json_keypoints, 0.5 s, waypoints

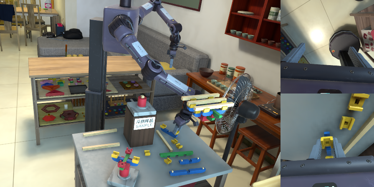R 483 -268 48, -22 16 -96, -59 -81 0, 27. L 398 332 289, 0 0 -100, 0 -100 0, 110. Base. Camera 357 -1580 854, -8 91 -41, 99 14 10
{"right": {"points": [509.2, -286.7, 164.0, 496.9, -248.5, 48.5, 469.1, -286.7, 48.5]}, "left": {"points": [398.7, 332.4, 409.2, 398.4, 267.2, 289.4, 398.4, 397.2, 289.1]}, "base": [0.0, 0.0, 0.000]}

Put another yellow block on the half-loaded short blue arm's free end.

{"right": {"points": [509.7, -286.4, 159.2, 488.9, -259.4, 43.7, 476.8, -275.8, 43.8]}, "left": {"points": [398.3, 332.5, 409.3, 398.1, 267.3, 289.5, 398.1, 397.3, 289.2]}}
